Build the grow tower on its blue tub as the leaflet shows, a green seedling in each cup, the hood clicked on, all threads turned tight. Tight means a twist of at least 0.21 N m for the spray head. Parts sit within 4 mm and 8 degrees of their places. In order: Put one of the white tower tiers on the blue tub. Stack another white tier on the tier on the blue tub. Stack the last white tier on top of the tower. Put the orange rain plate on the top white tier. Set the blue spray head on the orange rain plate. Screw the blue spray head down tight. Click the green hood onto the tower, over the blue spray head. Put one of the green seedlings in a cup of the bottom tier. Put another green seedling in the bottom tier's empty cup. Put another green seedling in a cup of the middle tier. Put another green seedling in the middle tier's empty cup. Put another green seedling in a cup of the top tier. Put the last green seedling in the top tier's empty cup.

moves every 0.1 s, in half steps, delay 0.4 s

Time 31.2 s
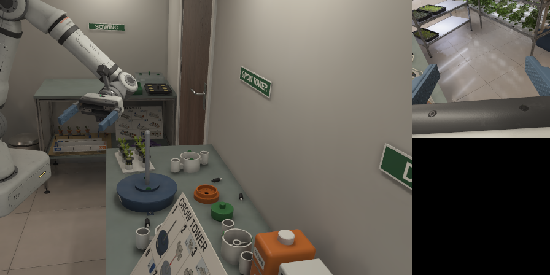C521 R423580468471523407404500530110e367509516

hold
B503500497
B512500488
B523499476
R506502498 B533499462
B540499451
R498500500 B544498443
B543497441
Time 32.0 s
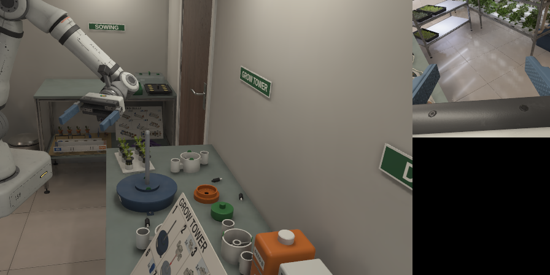C521 R424580467471523407405500530110e369509516

B538497444
R498498500 B530496454
B519495472
hold
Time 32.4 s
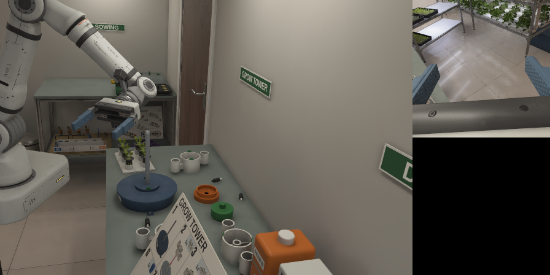C521 R436580454462523410408500539110e383509510

R498498507
hold
hold
hold
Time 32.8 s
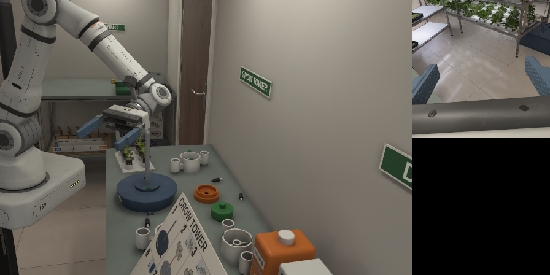C521 R441581442452523415413500549110e395509502

hold
hold
hold
B500500500 E501500
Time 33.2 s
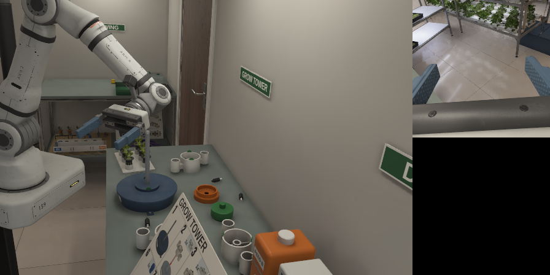C521 R441580443453523415413500549110e395509502

E514500
E542500
E576500
E603500
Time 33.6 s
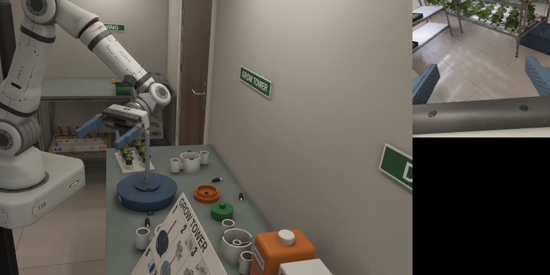C521 R440580443453523415413500549110e395509502

E611500
E597500
E564500
hold
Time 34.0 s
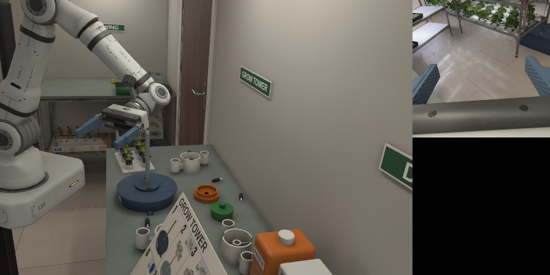C521 R440580443453523415413500549110e395509502

hold
hold
hold
hold
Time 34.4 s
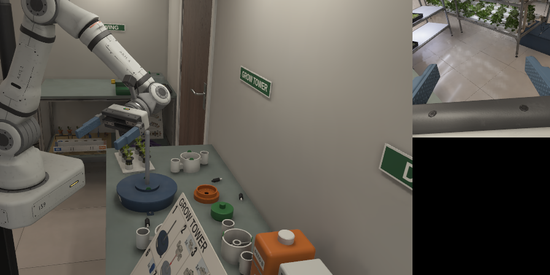C521 R440580443453523415413500549110e395509502

hold
R511508504502494501500
R527520507504488499500
R547534512508480501500
R562546517513474500500
R573554521515468501500
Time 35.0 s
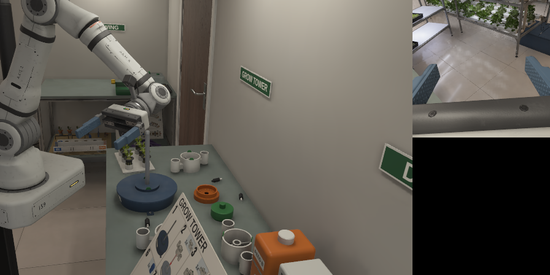C521 R440580443453523415413500549110e395509502

R579560523516466502500
R582560525516464502500
R582560527517464500500
R581560528517464500500
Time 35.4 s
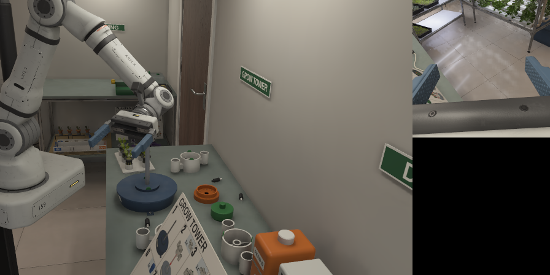C521 R450588446466529411406497535110e399510503

R581562528516464502500
R582562527516464502500
R581562528516464502500
R581560528516464502500
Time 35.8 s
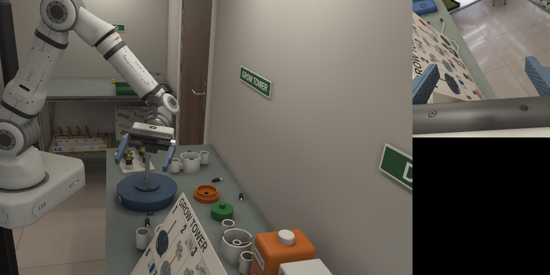C521 R467600451488539409401494511110e405513506

R580560530516464502500
R580560530516464503500
R580560532516464503500
R580560532516462503500
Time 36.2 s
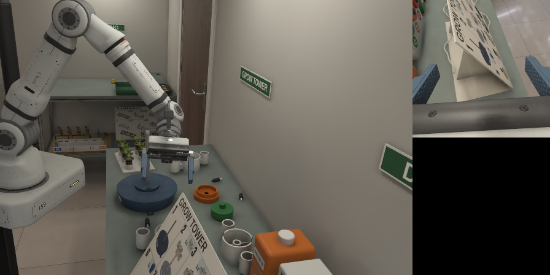C521 R483613457509549413401493486110e412517507

R580560532516464502500
R578558532516464502500
R578558532516464503500
R572556530516466503500
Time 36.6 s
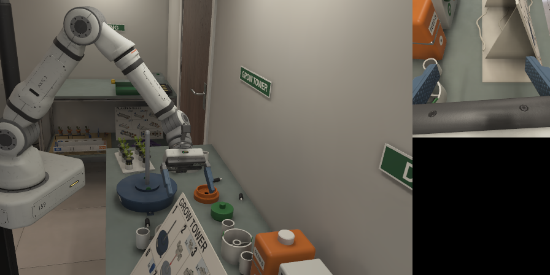C521 R499625463528558423408493461110e419521507

R565550527514470503500
R548536521510476501500
R531524513506484502500
R514510507504492501500
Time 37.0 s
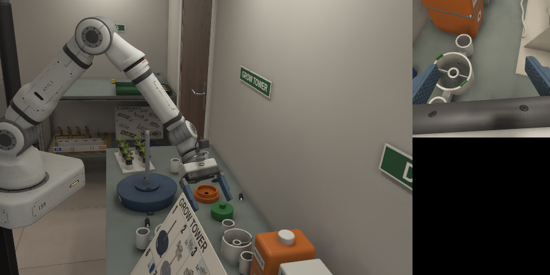C521 R515637470544566439420497439110e426527506

hold
R500498500
hold
hold
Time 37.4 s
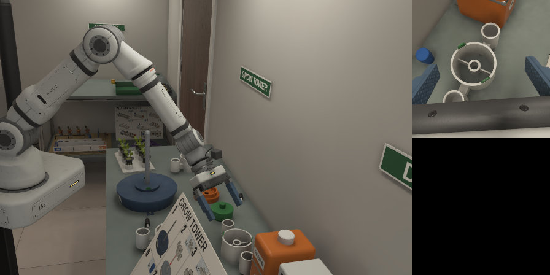C521 R524644473550571450430499428110e432532505

R506512500500500500496
R513528500
R522550499
R529564497
R530574492
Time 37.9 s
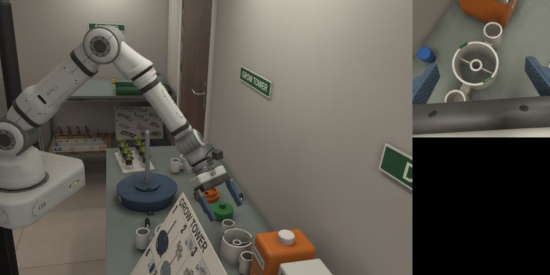C521 R524644474551571451431500428110e432533504

R529576485
R524568481
R519554481
R514538486
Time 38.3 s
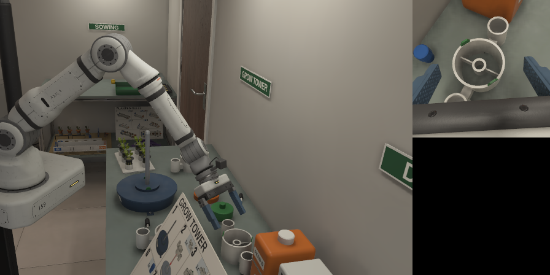C521 R527651473550571451430500428106e438540504

R510526491
hold
hold
R500498500
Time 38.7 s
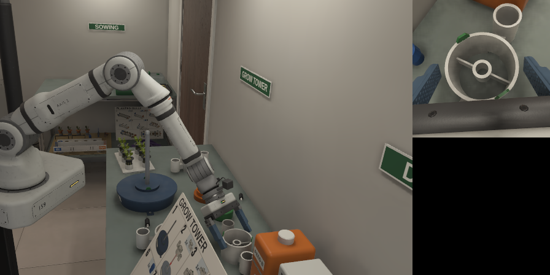C521 R533665470550571451430500428106e446551502

hold
hold
R500500500500502500472
hold
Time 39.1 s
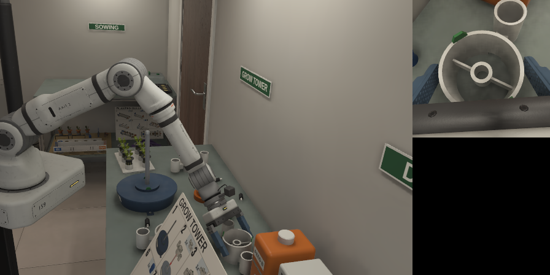C521 R534670469551571451430500428106e448554501

R499500502500500500500
hold
hold
hold
R500488500
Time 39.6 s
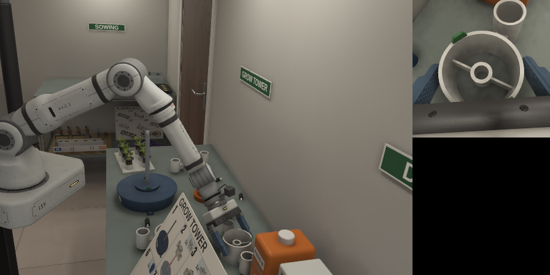C521 R534670469550571451430500429098e448554501

R500472500
R494450506
R481432519
R464420536500502500500
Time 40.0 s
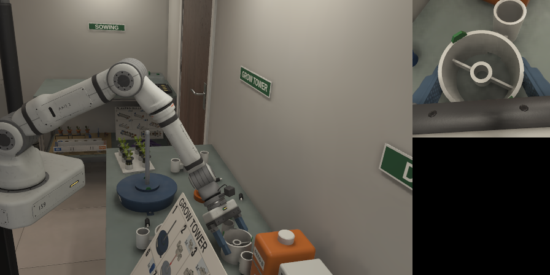C521 R534670469550571451430500428087e448554501

R448420552
R436424560
R433426563500502500500
R433424563
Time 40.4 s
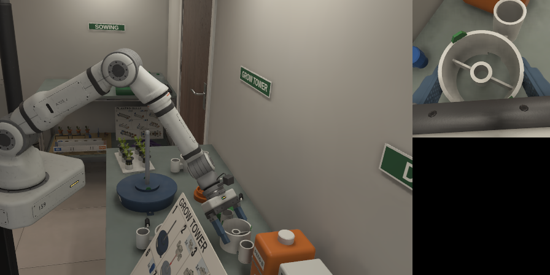C521 R532660471551571451430500428087e444548502

R435424564
R433426563499502502500
R433426563
R431426563500502500500
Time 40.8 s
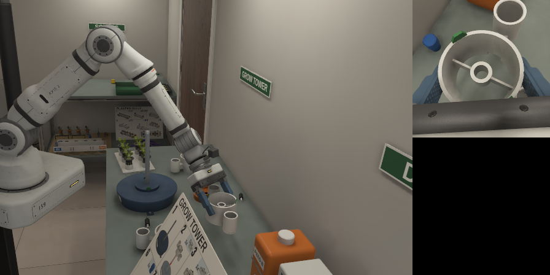C521 R520644483550571450429500429087e432533509

R431426563
R431428563500502500500
R431428565
R431430565500502500500
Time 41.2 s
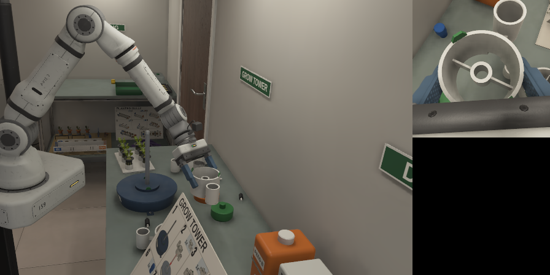C521 R507629496549571450429500430087e417521515

R429430564
R428432566
R427434568500502500500
R425440569
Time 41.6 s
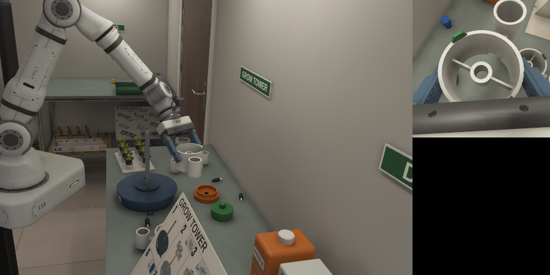C521 R493615508549571449428500430087e400512518

R422446570
R422462570
R424480571
R436498560
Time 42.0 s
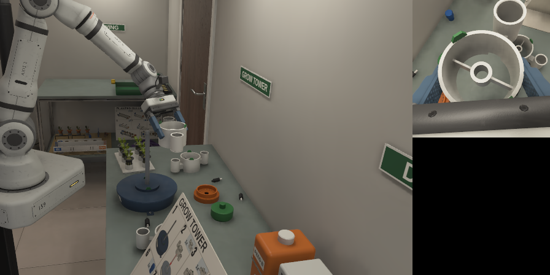C521 R481603520549570449428500431087e384506518

R454506545
R472508524
R488504511
hold
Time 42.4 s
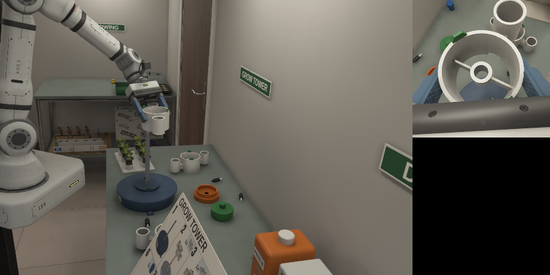C521 R463595535549570449428500431087e374504516

hold
hold
R496510511
R493524521499500502500
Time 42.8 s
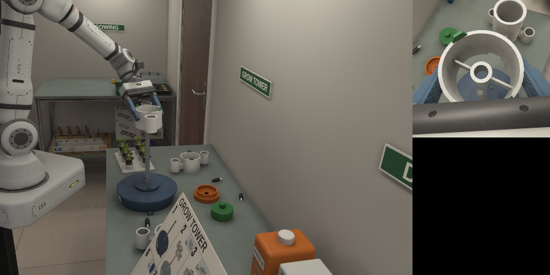C521 R458596540549570448427500431087e372504517

R492538523
R494544517
R495542507
R499536504
R500536500
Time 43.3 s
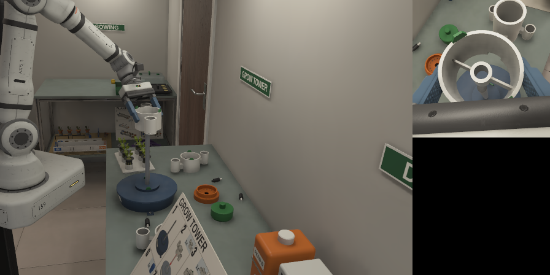C521 R458599543548571448427499431087e374504519

R500546500
R500566500
R499584502
R500596500
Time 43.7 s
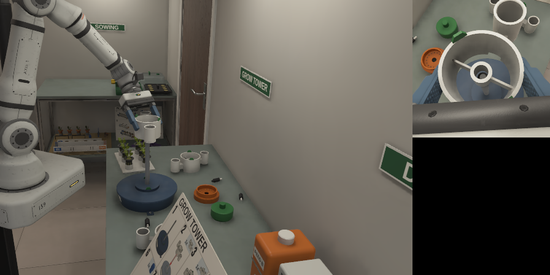C521 R457607544548571448427499431087e378506524

R500598500502500501500
R500600500
R499598502
R499594502
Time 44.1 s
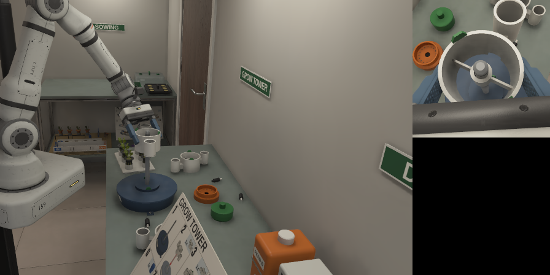C521 R457622544548570448427499431087e384509530

R499584502
R500564500
R500544500
R500530500
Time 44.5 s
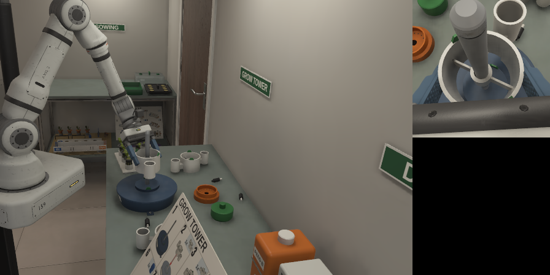C521 R457642544548571448427499432087e396516542

R500522500
R500512500
hold
hold
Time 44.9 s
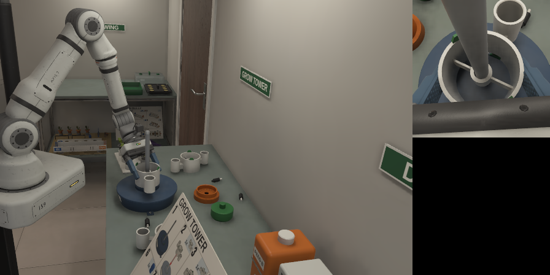C521 R457654544548571448427500431087e405524550

R502500501500500500500
hold
hold
hold
R500500500
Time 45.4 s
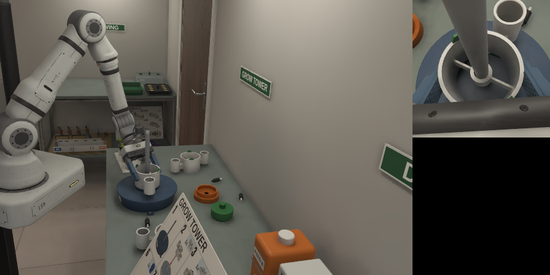C521 R457655544548571448427499431087e406526552

hold
hold
hold
R500500500500500500516
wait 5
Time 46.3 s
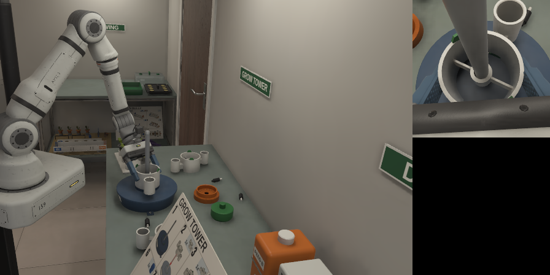C521 R457655544548571448427499432087e406526552

R499498502
R493490508
R483478517
R474456527
R472438539499496502500
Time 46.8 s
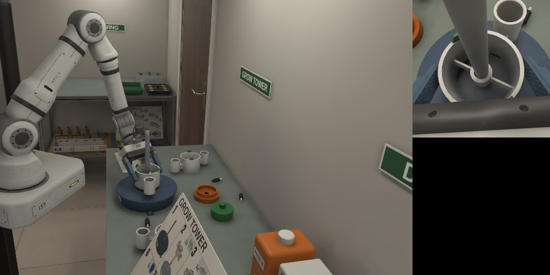C521 R457655544548571448427499432103e406526552

R482434557501488504500
R498444573501476504500
R521466584502468505500
R539486588502462507503
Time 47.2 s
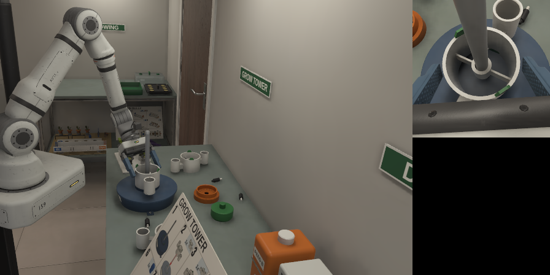C521 R454651547548571448427499431103e401523551

R552500588502462507500
R556506588502460505504
R557510586504460506500
R557512586504460506500
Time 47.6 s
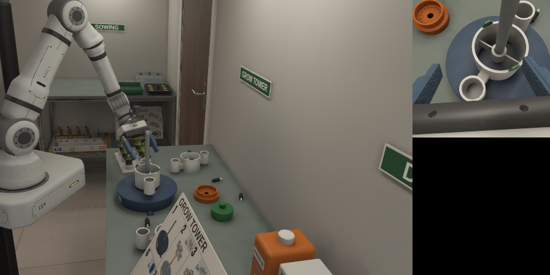C521 R453639561553572456438498422103e392517548

R559514586504462506500
R559514586502462505500
R559516586502460505500
R558516584503460503500
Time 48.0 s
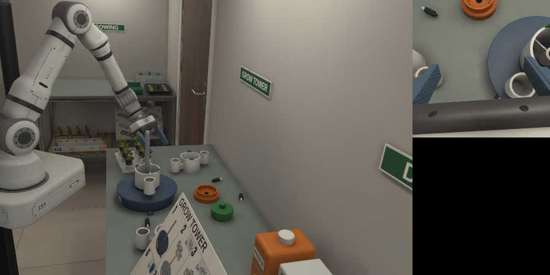C521 R464640578559576472461497408107e395520551

R553516578503462503500
R546514569503468503500
R535510552503476503500
R524506534504484501500
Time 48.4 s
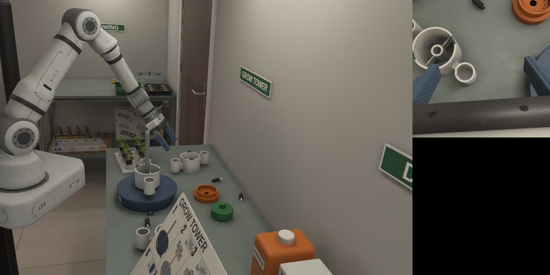C521 R476643596561579490487497401107e401526556

R511502517
hold
R500500500500498500500
hold
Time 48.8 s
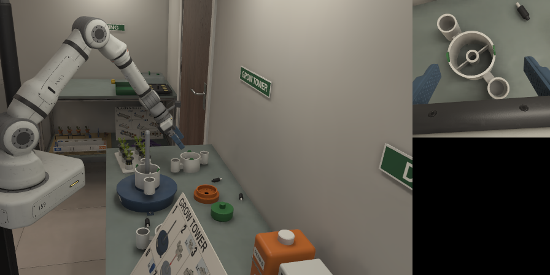C521 R485646609560580505509499400107e407531559

hold
R500502500
R505516504
R512534508
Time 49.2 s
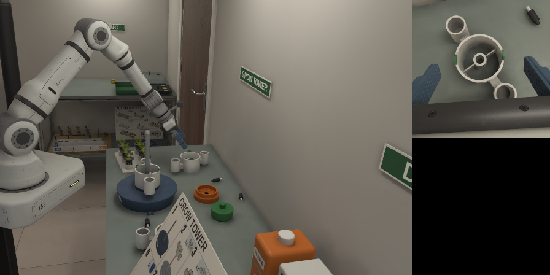C521 R486647612559580508513500401107e408532559

R522562510500498500500
R528580510
R530584506
R528574505
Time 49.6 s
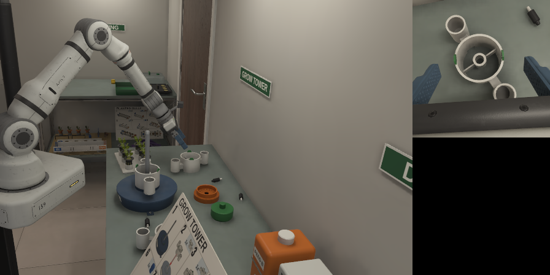C521 R487648612559580508513500401107e409533560

R520554505
R514536503
R506516502
hold
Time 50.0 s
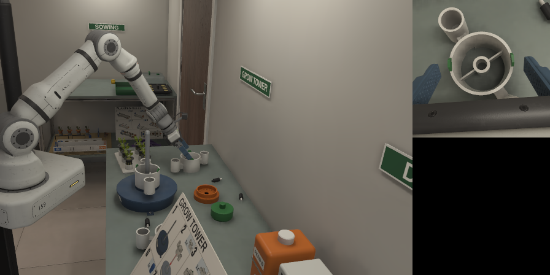C521 R492662613559580508514500401107e416543565

R500498500
hold
R500500500499500502500
R500500500
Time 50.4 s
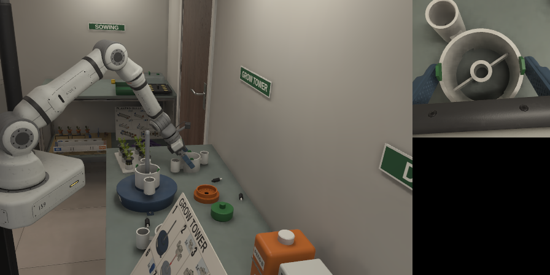C521 R495670614559580508514500401107e420550568

hold
hold
R500500500500500500471
hold
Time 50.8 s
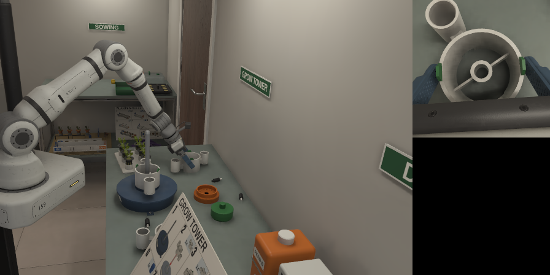C521 R495670614559581508514500401107e420550568

hold
hold
hold
hold
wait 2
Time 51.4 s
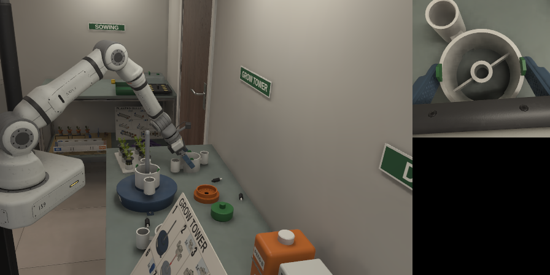C521 R495670614559581508514500401097e420550568

R500490500
R500474500
R498452493500502500500
R491434482501508498500
R482420466501516498500
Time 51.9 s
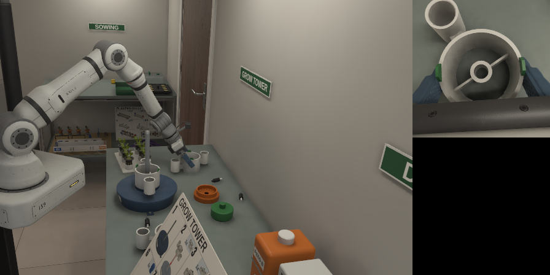C521 R495670614559581508514500401087e420550568

R473416450500524500500
R467414436500530500500
R465414431500532500500
R465412431500532500500
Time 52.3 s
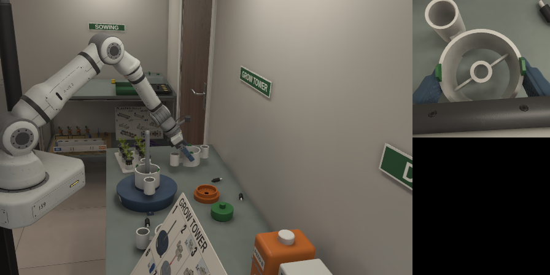C521 R494660612559580507511500401087e417544565

R464414432499532502500
R462414432499532502500
R462414432500532500500
R463414430500532500500
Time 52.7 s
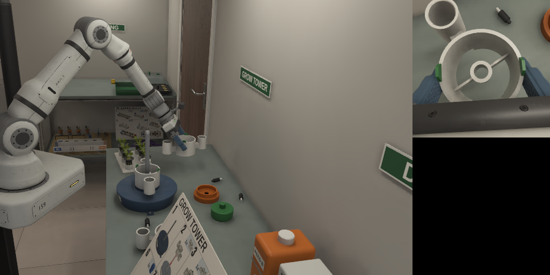C521 R488643600560580495491501400087e409531557

R463414430498532499500
R463416430497532501500
R461418429497532501500
R461420425500534500500
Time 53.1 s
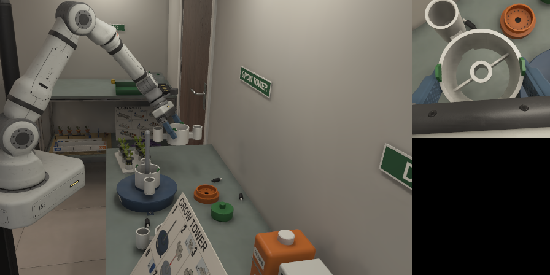C521 R480626586557580483470501405087e399520547

R458424420500536500500
R455438416500534500500
R455458416498532499500
R462478427498526499500
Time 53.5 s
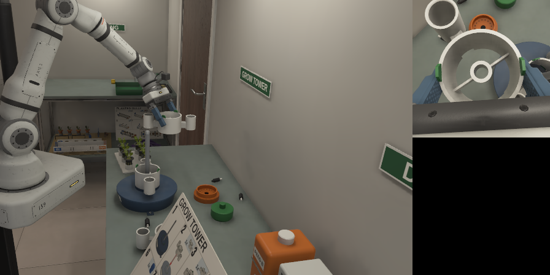C521 R473610572552580470450500413087e389512536

R472490446500520500500
R483498469500512500500
R492500487
hold
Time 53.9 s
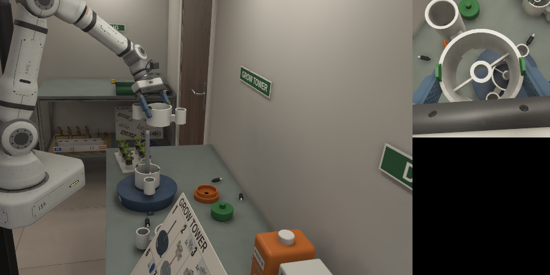C521 R464599556544580460432500427087e380506525

hold
R490504486
R480510474499500502500
R475522468
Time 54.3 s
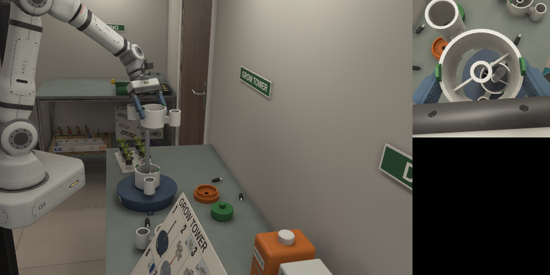C521 R461598550541580457427500431087e377505521

R480534474
R490540486
R495536496
R497542501
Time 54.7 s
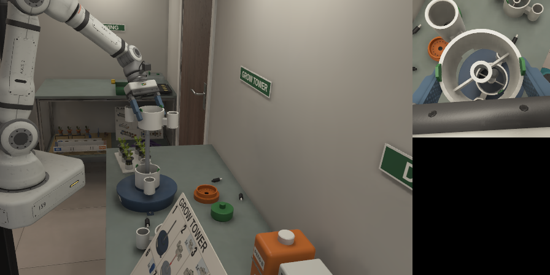C521 R459600547541580457427500431087e375505520

R499554502
R502576501
R500594500
R500602500502500501500
